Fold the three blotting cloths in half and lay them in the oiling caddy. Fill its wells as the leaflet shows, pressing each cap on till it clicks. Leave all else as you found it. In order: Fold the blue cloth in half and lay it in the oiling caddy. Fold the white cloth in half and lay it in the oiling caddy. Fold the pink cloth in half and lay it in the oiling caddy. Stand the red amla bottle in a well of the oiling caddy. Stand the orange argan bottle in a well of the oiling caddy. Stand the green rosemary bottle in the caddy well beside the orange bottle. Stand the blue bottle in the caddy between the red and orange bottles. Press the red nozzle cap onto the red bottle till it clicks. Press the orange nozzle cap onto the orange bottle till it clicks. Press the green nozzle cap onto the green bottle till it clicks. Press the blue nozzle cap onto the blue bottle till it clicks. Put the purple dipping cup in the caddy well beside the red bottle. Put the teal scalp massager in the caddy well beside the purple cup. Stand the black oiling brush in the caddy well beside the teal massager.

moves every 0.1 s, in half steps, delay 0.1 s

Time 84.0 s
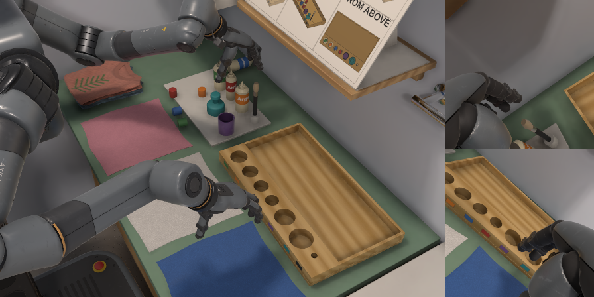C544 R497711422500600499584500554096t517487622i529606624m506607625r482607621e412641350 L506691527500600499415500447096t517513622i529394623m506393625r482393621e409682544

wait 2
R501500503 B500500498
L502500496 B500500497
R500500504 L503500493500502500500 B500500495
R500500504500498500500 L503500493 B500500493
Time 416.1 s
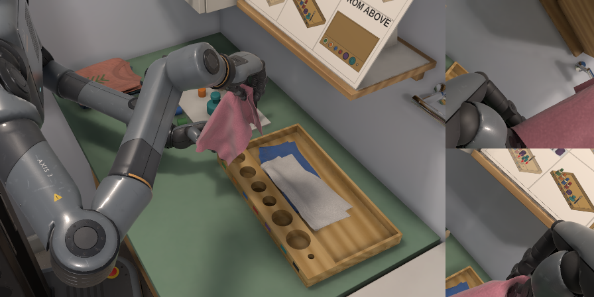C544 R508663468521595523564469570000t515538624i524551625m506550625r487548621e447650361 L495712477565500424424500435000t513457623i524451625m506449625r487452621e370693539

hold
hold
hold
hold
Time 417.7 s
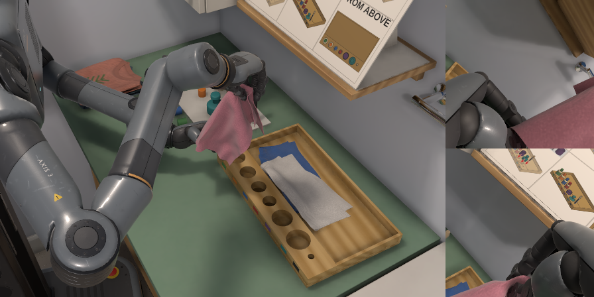C544 R508663468521595523564469570000t515538624i524551625m506550625r487548621e447650361 L495712477565500424424500435000t513457623i524451625m506449625r487452621e370693539

hold
hold
hold
hold
hold
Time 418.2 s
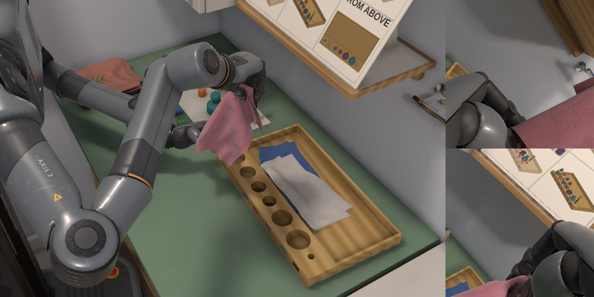C544 R508663468521595523564469570000t515538624i524551625m506550625r487548621e447650361 L495712477565500424424500435000t513457623i524451625m506449625r487452621e370693539

hold
hold
hold
hold
R503500493
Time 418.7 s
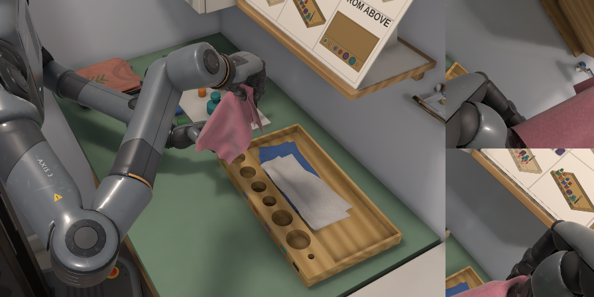C544 R508663468521595523564469570000t515538624i524551625m506550625r487548621e447650361 L495712477565500424424500435000t513457623i524451625m506449625r487452621e370693539

R505502483
R508506471
R511510463497500501500
R512514460497500503500
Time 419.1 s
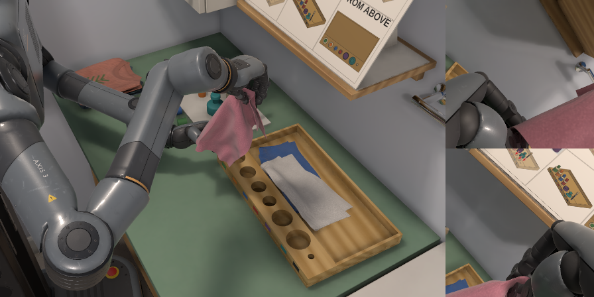C544 R510664465521595523564469570000t515538624i524551625m506550625r487548621e445649358 L495712477565500424424500435000t513457623i524451625m506449625r487452621e370693539

R514520456
R513526458497502503500
R511530463
R508536469497500503500
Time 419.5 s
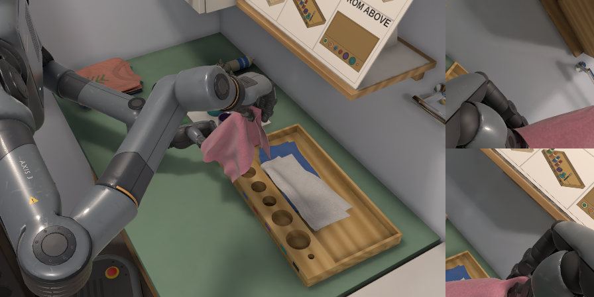C544 R512667457519596521565471571000t515538624i524551625m506550625r487548621e440645353 L495712477565500424424500435000t513457623i524451625m506449625r487452621e370693539

R505542472
R505540478497500501500
R504536484497500501500
R502530490
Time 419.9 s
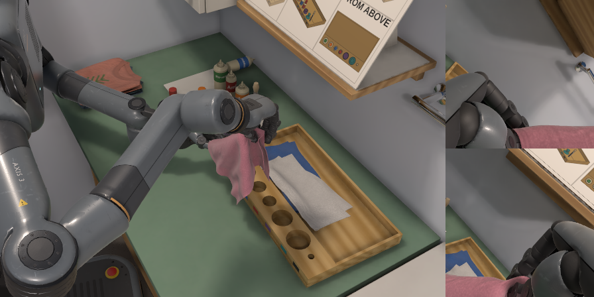C544 R514676449518597519565474571000t515538624i524551625m506550625r487548621e436644351 L495712477565500424424500435000t513457623i524451625m506449625r487452621e370693539

R500522494499500502500
hold
hold
R499500502
